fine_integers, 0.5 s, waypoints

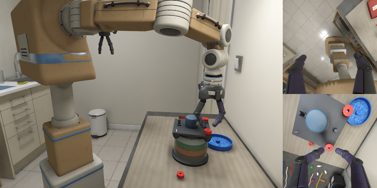R 328 -582 192, 0 1 -100, 83 -55 -1, 29, tips 0 -23 146, 0 22 146. L 327 117 444, 0 0 -100, 0 -100 0, 126, tips 0 75 146, 0 -74 147. Base. Camera -256 -869 467, 64 72 -25, 75 -67 -2
32801,-58223,19200,-27598,-14846,-33,2898,0,-2317,14612,0,2242,14636,32666,11709,44372,-31408,-15,47,12610,0,7456,14602,0,-7400,14657,0,0,0

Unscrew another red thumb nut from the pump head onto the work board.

32501,-58149,16840,-27592,-14850,-18,1974,0,-1817,14612,0,1842,14636,32673,11691,44357,-31413,-11,47,12610,0,7456,14602,0,-7400,14657,6,3,5
